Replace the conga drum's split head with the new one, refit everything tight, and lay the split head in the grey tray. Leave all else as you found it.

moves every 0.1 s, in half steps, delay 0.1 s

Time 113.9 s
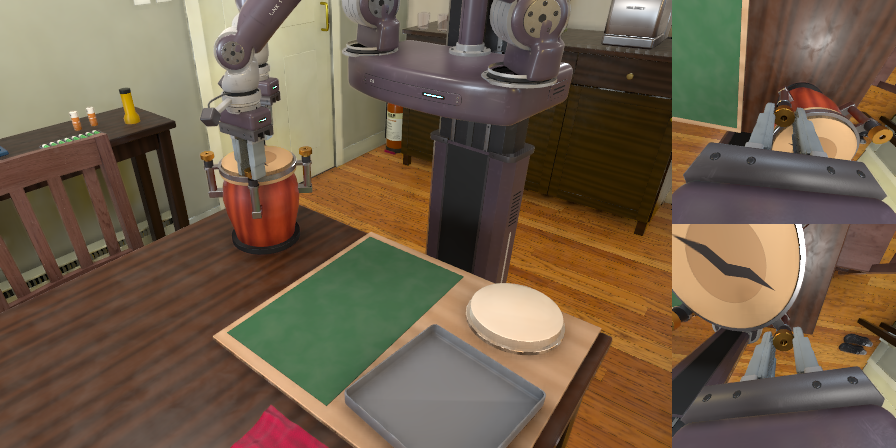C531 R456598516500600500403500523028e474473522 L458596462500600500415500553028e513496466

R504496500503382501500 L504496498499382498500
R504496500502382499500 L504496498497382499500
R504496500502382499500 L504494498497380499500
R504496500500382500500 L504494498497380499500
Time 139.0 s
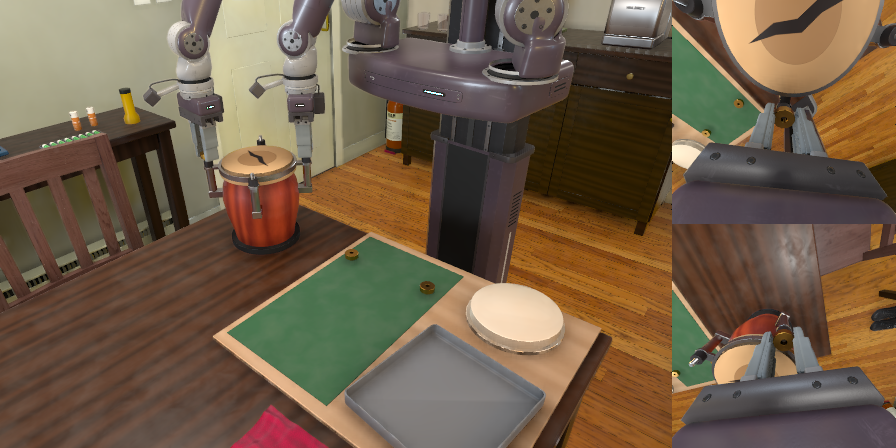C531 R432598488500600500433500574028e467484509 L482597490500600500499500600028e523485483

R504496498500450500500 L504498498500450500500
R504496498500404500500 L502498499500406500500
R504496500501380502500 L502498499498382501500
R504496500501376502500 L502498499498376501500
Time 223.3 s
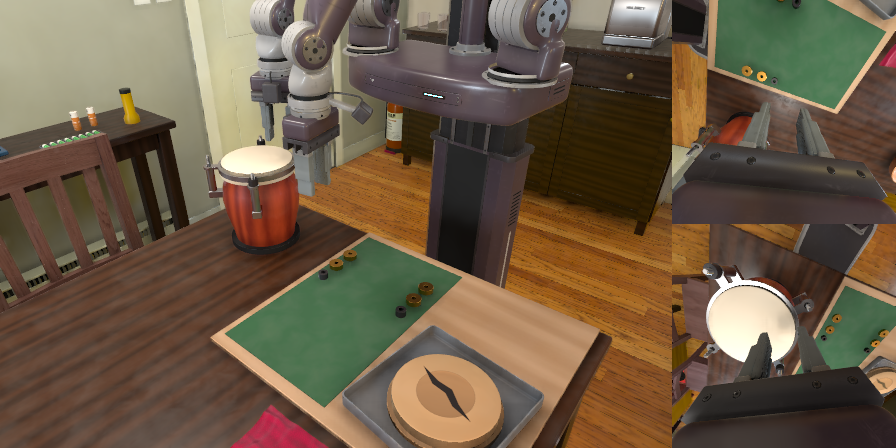C531 R473589485499600501598501478038e496472515 L493592434499600500457500410038e534482453

R561522376497526497500 L620542431499394498500
R554550386497526497500 L610556437498394496500
R547584400497526499500 L600570444498392496500
R537612422497526499500 L583586456499402498500
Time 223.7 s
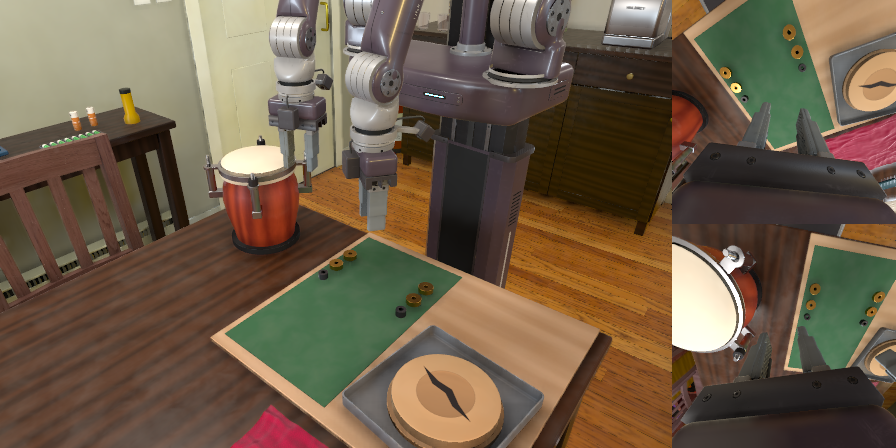C531 R484596461500600501592501460038e500479499 L517602420499600501531501405038e542483442

R531630442497526499500 L567600468499418498500
R528636459497526499500 L548612481499442498500
R524634471496526500500 L527616492497470499500
R521614479496524500500 L508602503
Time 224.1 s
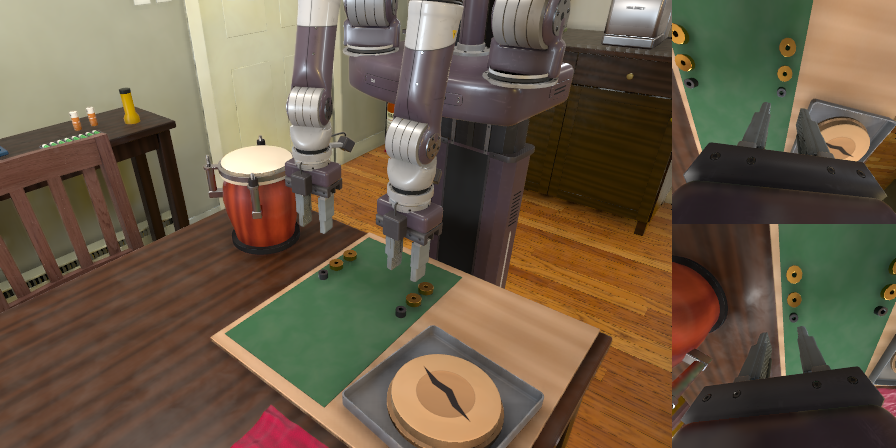C531 R490622449500600502583501444038e500501482 L529623413500600501574501433038e543497429

R520584487496518500500 L496574511
R516548491497512499500 L492544512498500501500
R507522497 L495518509
hold
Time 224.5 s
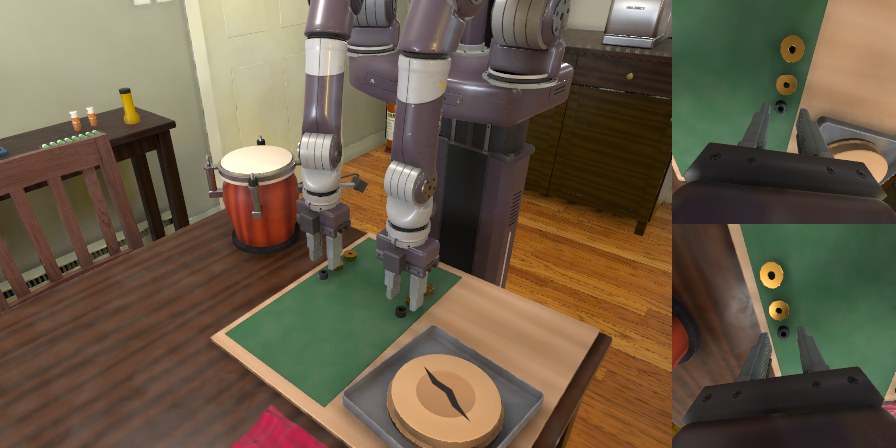C531 R493638446500600501576500435038e502517476 L528637414500600501575500434038e539512426

R501500502498500501500
hold
hold
hold
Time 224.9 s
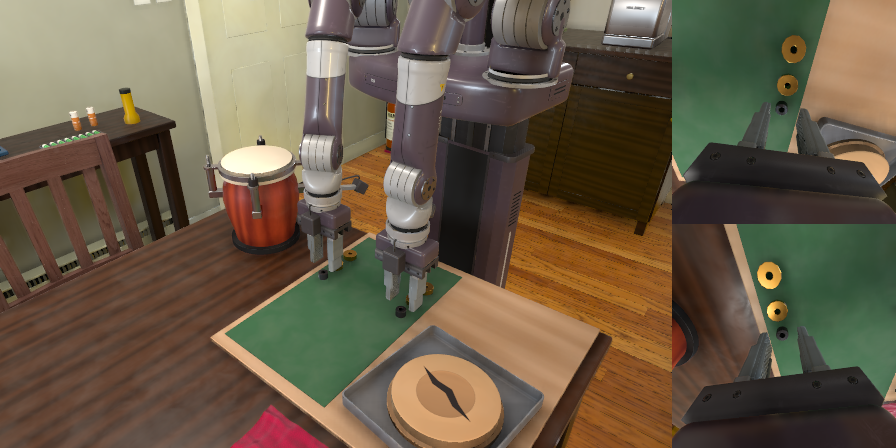C531 R493638445500600500576500434038e502518476 L528637414500600500575500434038e539512426

hold
L499498503
R497498503 L497498503
hold
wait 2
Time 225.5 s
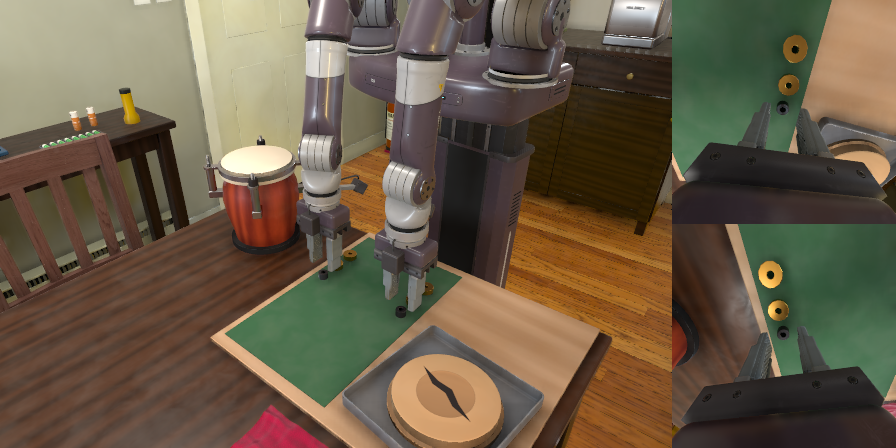C531 R493638446500600500576500434038e502518476 L528637414500600500575500434038e539512426

R498514501 L498512501
R493528499 L496528500
R494534501 L496534500
R497528499 L498528501
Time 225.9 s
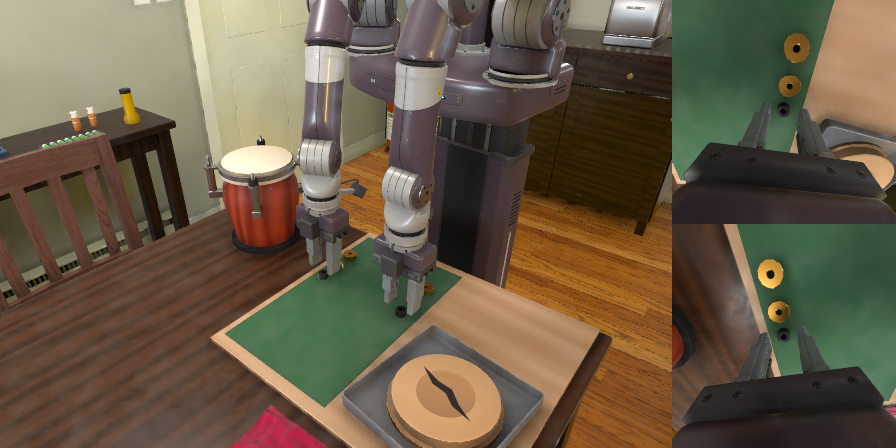C531 R492641445500600500576500434038e501521475 L527640414500600500575500434038e538515426

R501516502 L502516504
hold
hold
hold
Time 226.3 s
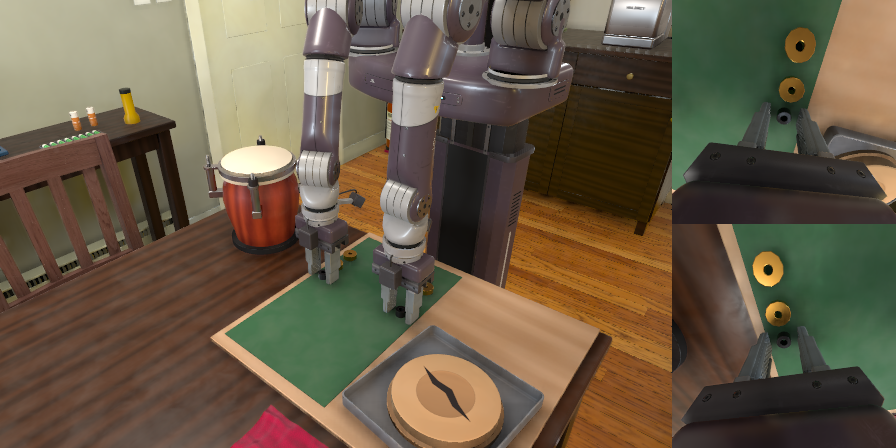C531 R492645445500600500576500434038e501525475 L527645414500600500575500434038e538519425

R499498503500500500475 L500498500500500500475
hold
L501498502
hold
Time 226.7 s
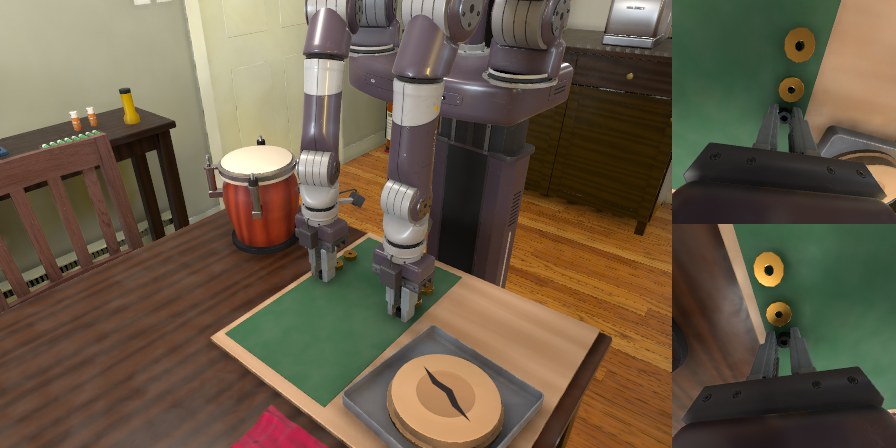C531 R492645445500600500576500434019e501525475 L527644414500600500575500434018e538519425

R501496502 L502496504
R501486502500500500494 L499484503498500501494
R499468503500498500500 L501468502
R493438510500482500500 L505436498
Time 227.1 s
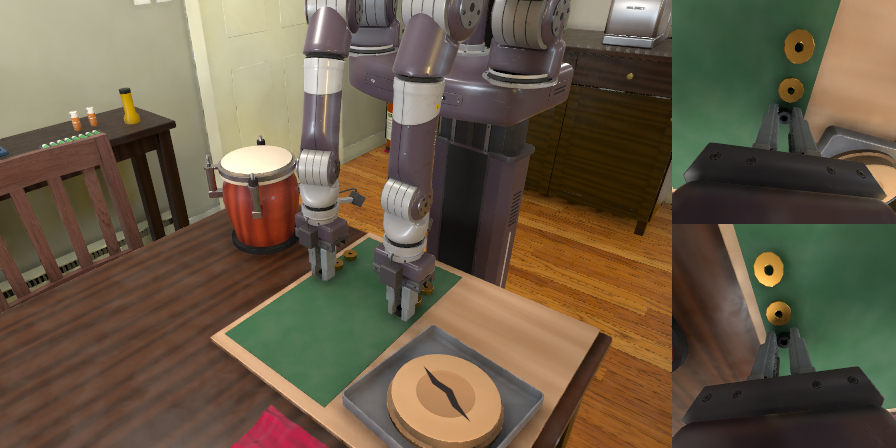C531 R492644445500600500576500434019e501524475 L527643414500600500575500434019e538518426

R483410516500464500500 L510408498
R477386521500444500500 L505384506
R471372524501428502500 L497374523501504497500
R464366527503422501500 L487374543501512497500
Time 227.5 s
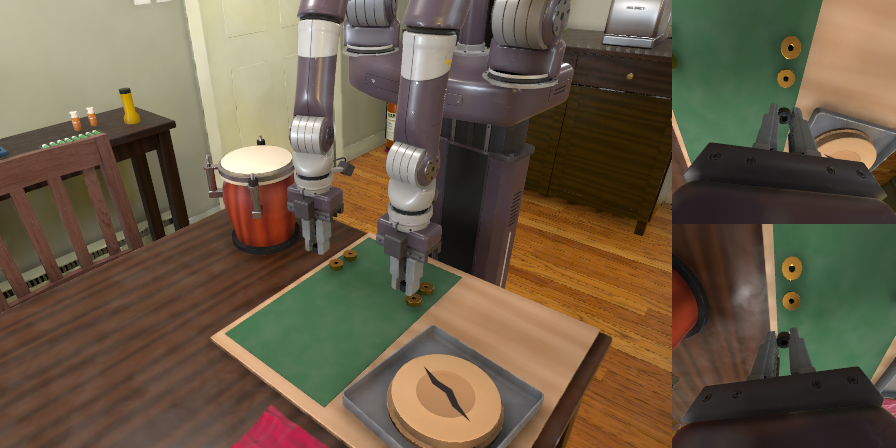C531 R489627447500600499589500454019e500508479 L528626414499600499575500434019e542502429

R455366531503420501500 L475384562502518499500
R440376538503420501500 L465400584502526499500
R426390544503420501500 L455416599502532499500
R408420554503420501500 L445432612502536499500
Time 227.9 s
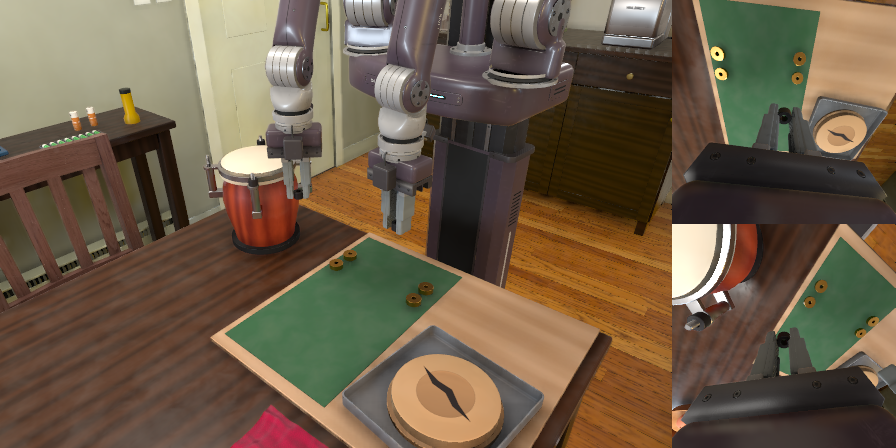C531 R480600453500600499600500509019e497487491 L524602426499600499567500426019e545481443

R394450563501418502500 L439446622502536499500
R388478568502418504500 L430460628504536498500
R390492571502420504500 L425470630504538500500
R396498571502420504500 L419480633503538501500
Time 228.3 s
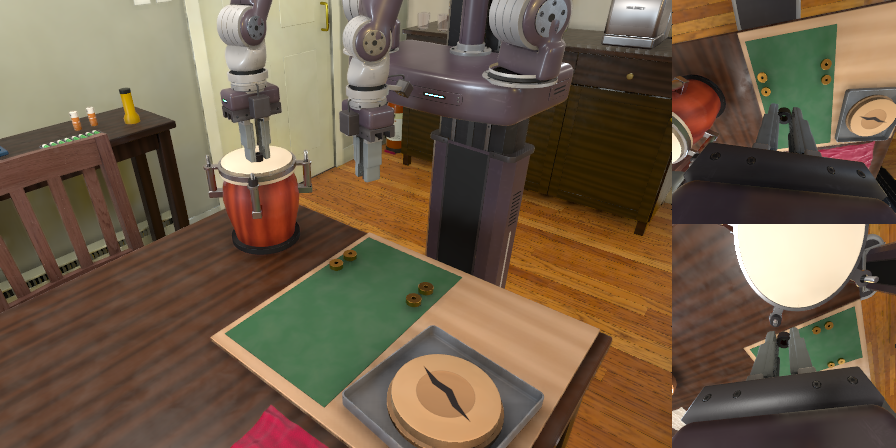C531 R463589464501600499583500556019e488480502 L513592447500600498549498413019e544473461

R401498573502420504500 L417486632503536501500
R409498571502420504500 L415492628503536501500
R419498569502422504500 L417498618503536501500
R445498553502434504500 L429500591503530501500
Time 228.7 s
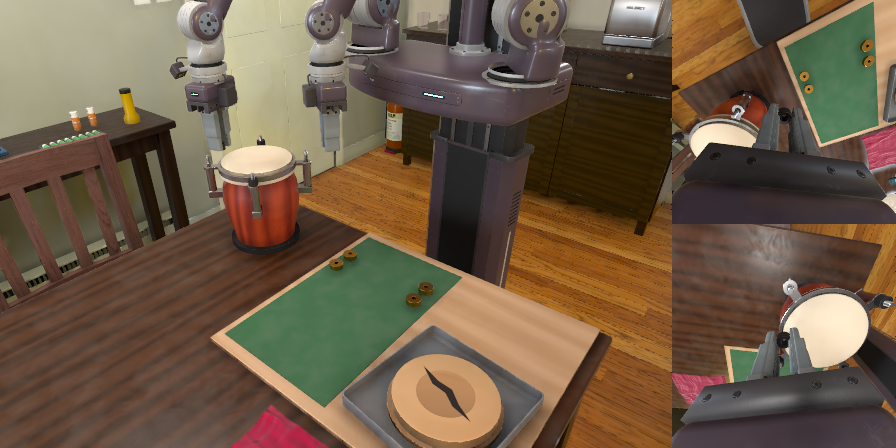C531 R440589480501600499532500595019e478481509 L494588476500600498522498402019e536476475

R471500537501450502500 L444500560503522501500
R490498518501470502500 L469498529503512501500
hold
hold
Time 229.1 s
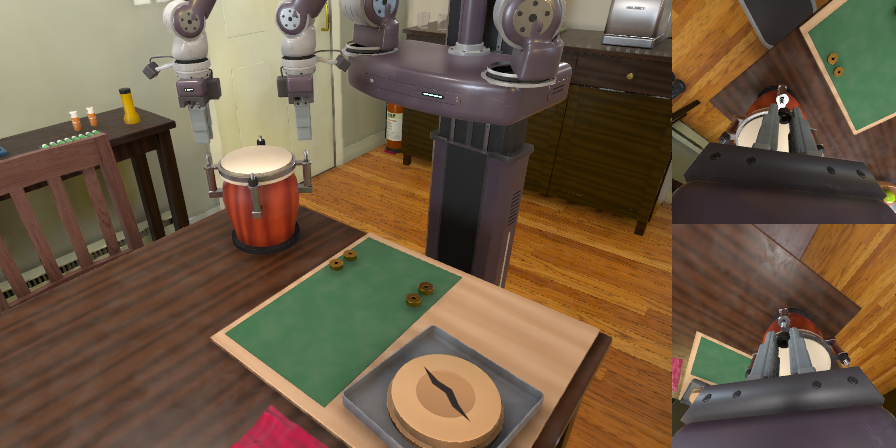C531 R431589488500600499497501600019e474482514 L482588490501600499506499400019e530481482

L503500501
hold
hold
hold
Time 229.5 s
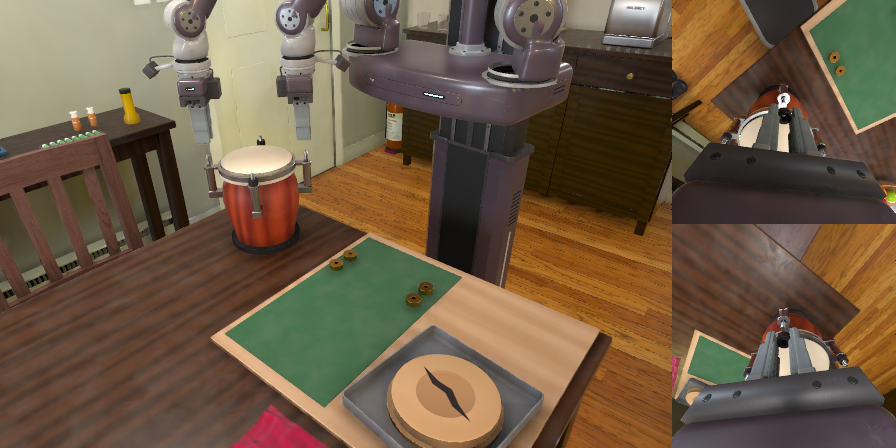C531 R431589488500600500495500600019e474482514 L482588490500600500505500400019e530481482

R504498498 L505500498
hold
hold
hold
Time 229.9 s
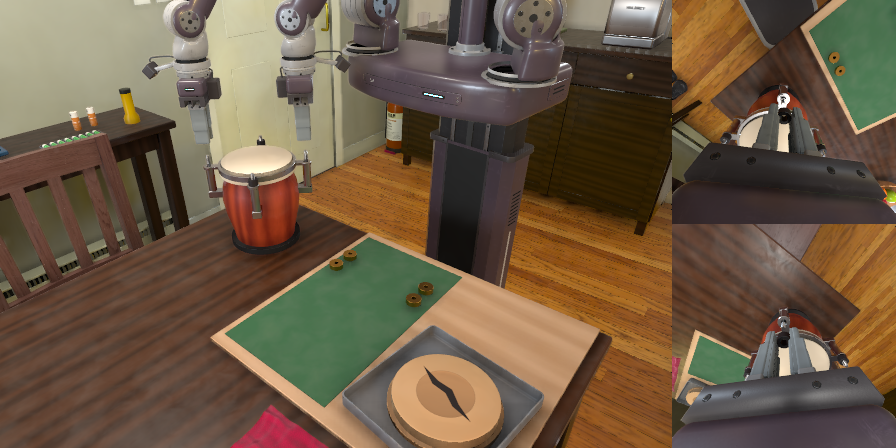C531 R431589488500600500495500600019e474482514 L482588490500600500505500400019e530481482

R502512499500500500490 L503512501501500502490
R501526497 L503526503
R501534497 L503534501
R502532499 L503530501
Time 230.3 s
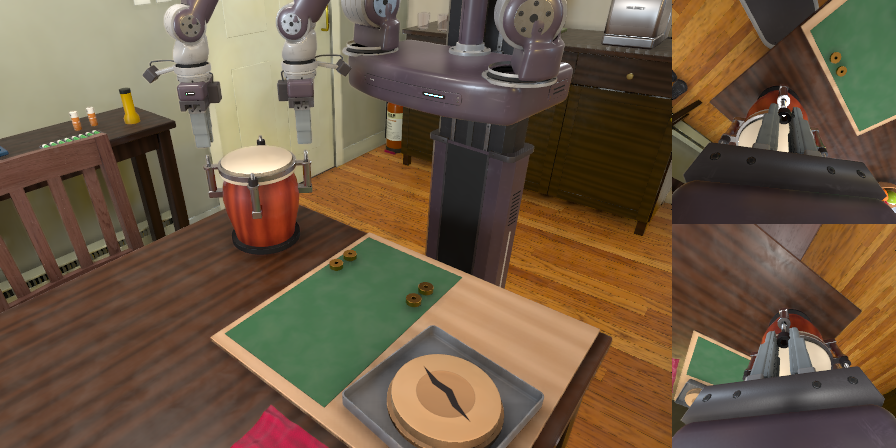C531 R431591488500600500495500600018e472484513 L482590490500600500505500400018e529483482

R504520500 L500520500
R507508501 L500508500
R504502500 L502504499
R502504499 L504506500
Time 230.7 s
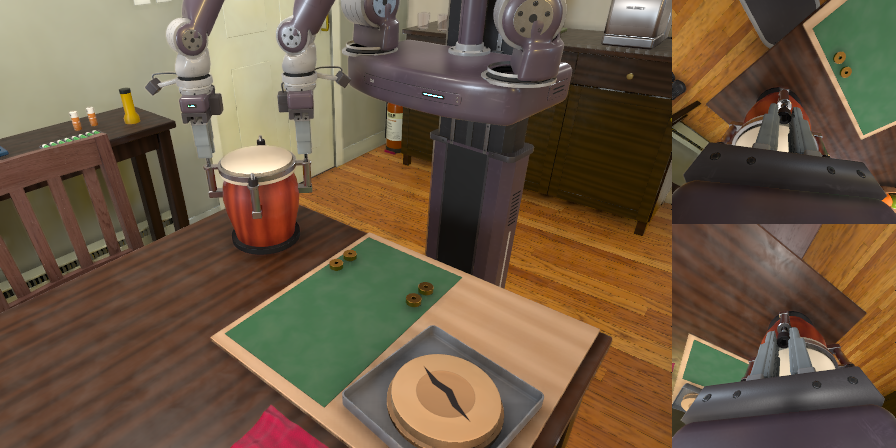C531 R431597488500600500495500600018e471487512 L482596490500600500505500400018e527486483

hold
hold
R503498501
hold
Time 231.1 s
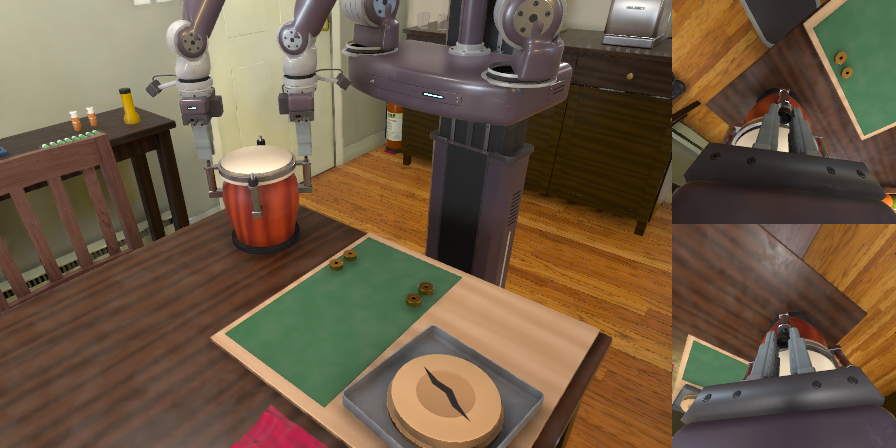C531 R431598488500600500495500600018e471487512 L482597490500600500505500400018e526486483

hold
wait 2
R504496498 L504498498
hold
hold
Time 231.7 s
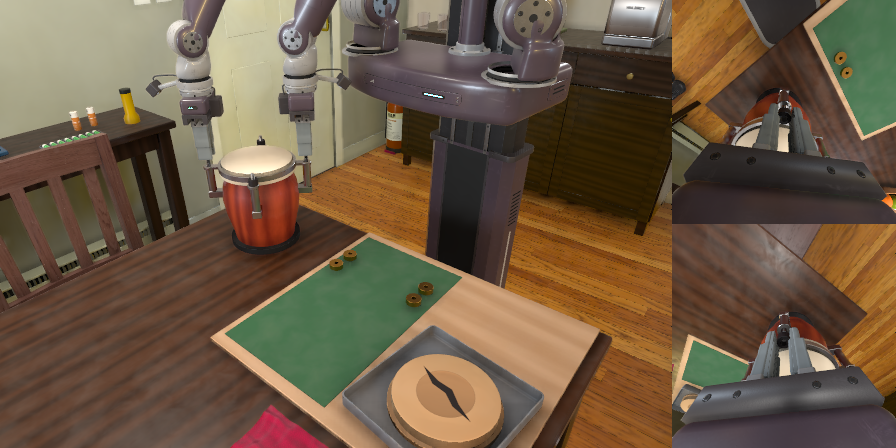C531 R431598488500600500495500600018e471487512 L482596490500600500505500400018e526486483

hold
R503506501501500497500 L503506501499500503500
R502512499501500493500 L503512501501500506500
R502516499501500493500 L504514500500500509500
R502512499499500494500 L504512498499500507500
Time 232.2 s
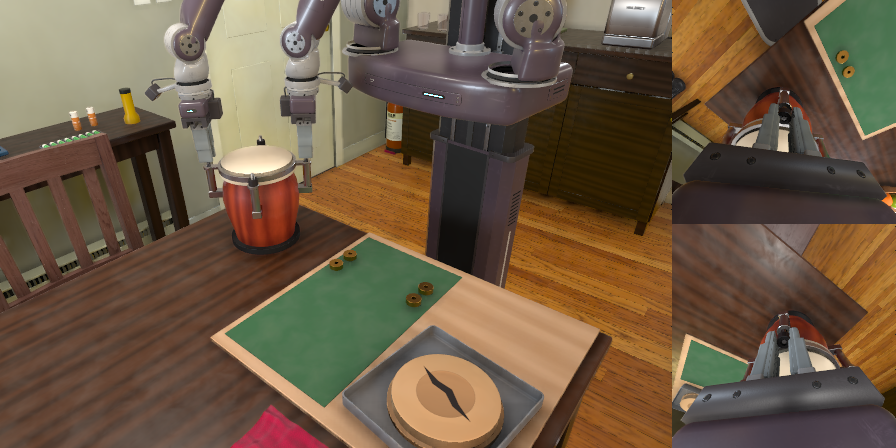C531 R431599488503600500495500600018e469489511 L482598490497600500505500400018e526487483

R504508500 L504508498
R507504501500500500500 L502506499
R505508502501500506500 L502506499500500496500
R504510500500500511500 L504506498502500490500
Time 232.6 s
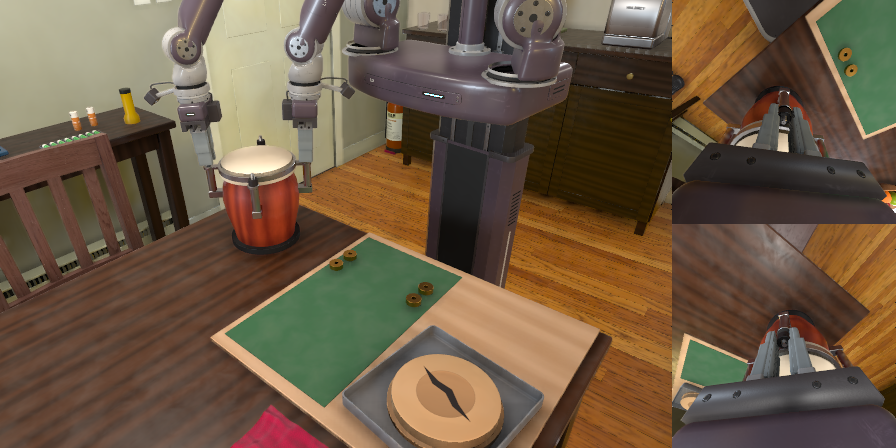C531 R431601488504600500495500600018e468491511 L482600490495600499505500400018e526488483

R504512500 L504504500500500491500
L502502499500500496500
hold
L502500499
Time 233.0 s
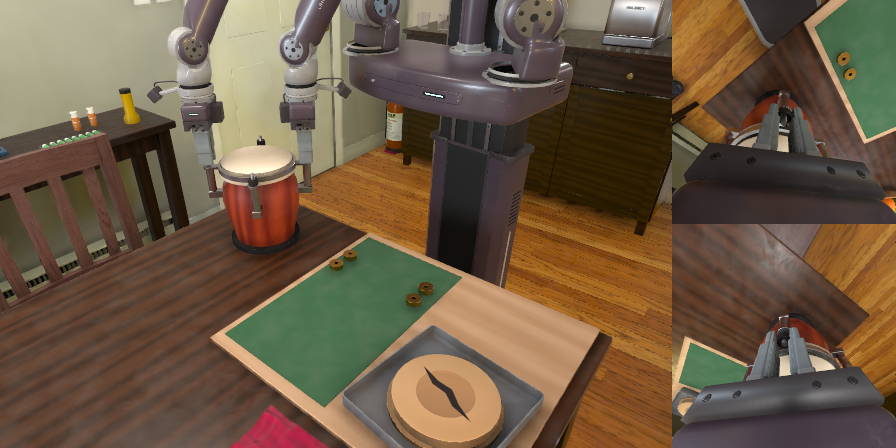C531 R431601488500600500495500600018e469490511 L482601490500600500505500400018e524489483

R503510501
R504502500503500501500
R504494500507500501500
R504496498509500500500
R504500498506500499500
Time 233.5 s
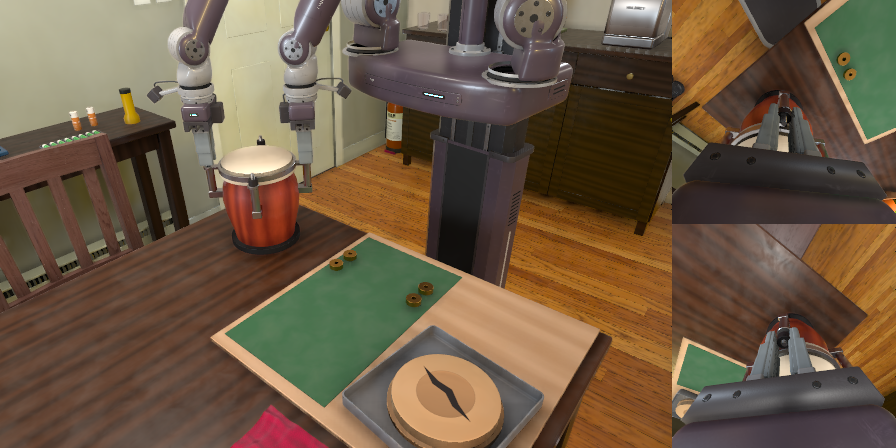C531 R431600488500600502495498600018e470490510 L482601490500600500505500400018e524489483

R504502500
R503502503
R503504501494500501500
R504508498489500500500
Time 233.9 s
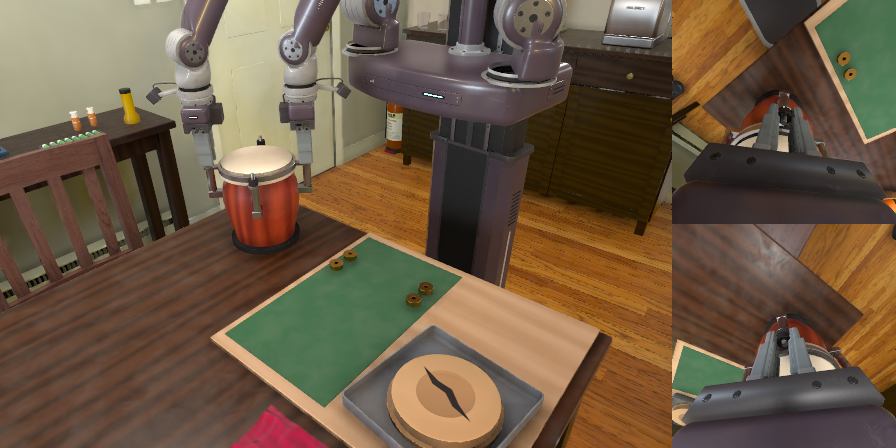C531 R431601488500600505495495600018e470490509 L482601490500600500505500400018e524489483

hold
hold
hold
R503500501500500500524 L504500498500500500524
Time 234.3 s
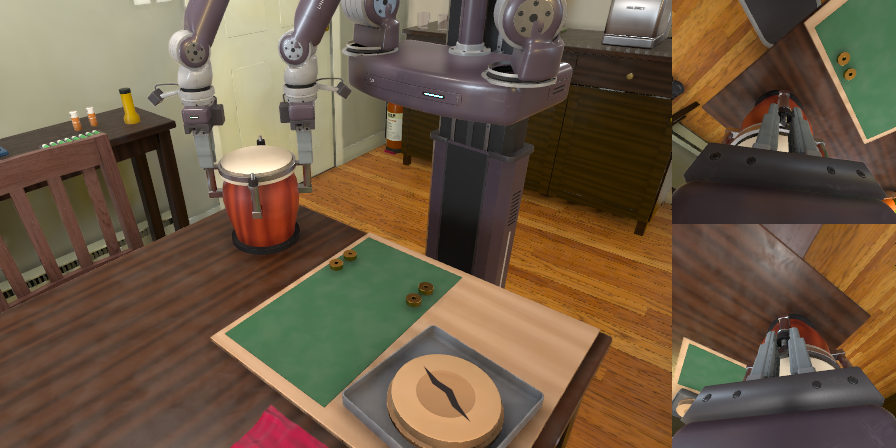C531 R431602488500600500495500600018e469490510 L482601490500600500505500400018e524489483

hold
hold
hold
R504496500 L503496501
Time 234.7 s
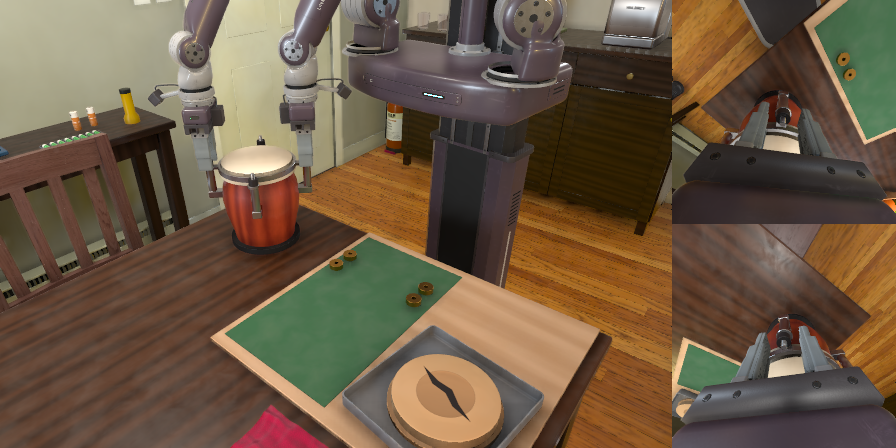C531 R431602488500600500495500600042e469490510 L482601490500600500505500400042e524489483

R504488500 L503488501
R504476498 L503476501
R502462499 L502462499
R505450498500504500500 L506452495
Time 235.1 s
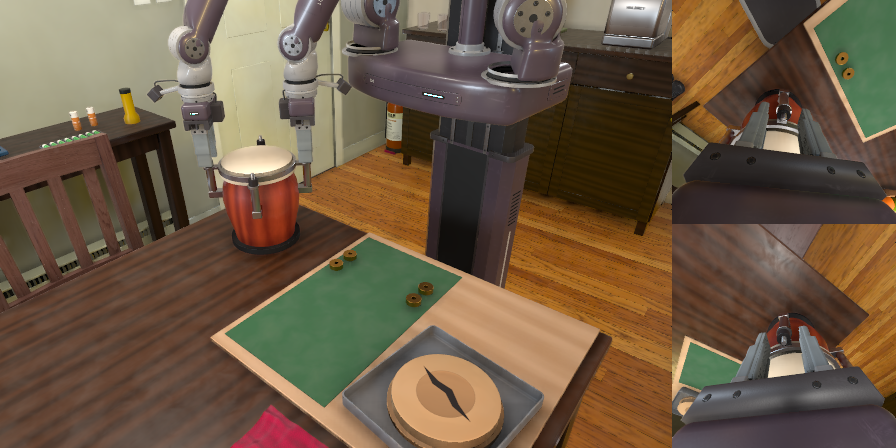C531 R432599488500600500495500600042e470489511 L482598490500600500505500400042e525488483

R520446487500518500500 L532452474500490500500
R542450470499536498500 L562460448500478500500
R572468455499556498500e522480495 L588476417500464500500e560458453
R594488447500572500500e554484478 L600492396500456500500e535480471
